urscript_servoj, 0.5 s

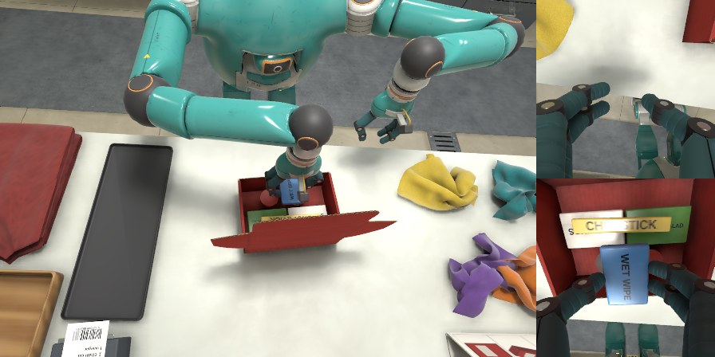R joints 121 38 -65 82 -86 101 -18, 532 5 118, 1 1 -100, 0 -100 -1, 45, tips 0 -31 145, 12 31 146, -12 32 146. L joints 106 84 -51 126 -74 100 -20, 416 226 136, 5 0 -100, -1 -100 0, 34, tips 0 26 145, 12 -25 146, -12 -25 147. Torso joints 351. Base. Camera 801 -123 742, -42 11 -90, 11 99 7
servoj([2.1173, 0.6563, -1.1401, 1.4390, -1.4973, 1.7620, -0.3104]) # right
rq_move(163) # right
set_thumb([0.000, -0.031, 0.145]) # right
set_index([0.012, 0.031, 0.146]) # right
set_middle([-0.012, 0.032, 0.146]) # right
servoj([1.8531, 1.4653, -0.8848, 2.2047, -1.2879, 1.7450, -0.3496]) # left
rq_move(187) # left
set_thumb([0.000, 0.026, 0.145]) # left
set_index([0.012, -0.025, 0.146]) # left
set_middle([-0.012, -0.025, 0.147]) # left
set_torso([0.351])
set_base([0.000, 0.000, 0.0000])

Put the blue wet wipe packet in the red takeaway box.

servoj([2.0650, 0.6579, -1.1615, 1.4698, -1.5363, 1.7138, -0.3011]) # right
rq_move(193) # right
set_thumb([0.000, -0.023, 0.143]) # right
set_index([0.012, 0.026, 0.145]) # right
set_middle([-0.012, 0.026, 0.145]) # right
servoj([1.8525, 1.4664, -0.8842, 2.2052, -1.2875, 1.7441, -0.3500]) # left
set_base([0.000, 0.000, -0.0001])
